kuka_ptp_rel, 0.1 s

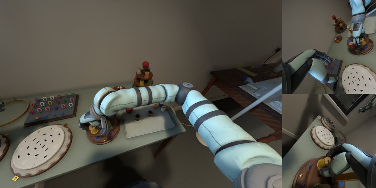R joints 87 36 -67 112 84 -72 48, 445 76 108, 0 0 -100, 38 92 0, 40, tips 12 13 105, 20 65 106, 5 65 105. L joints 75 108 -43 122 129 -67 23, 466 295 272, 0 -1 -100, -82 57 0, 39, tips 12 -13 104, 20 -65 105, 5 -65 105. Torso joints 149. Base. Head -20 31. Camera 211 -29 520, 65 -29 -71, -33 -94 9

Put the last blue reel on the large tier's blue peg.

R: PTP_REL {A1 0.50, A2 0.15, A3 0.19, A4 0.11, A5 0.63, A6 -0.24, A7 0.18}
R: GRIP(40.6)
L: GRIP(39.4)
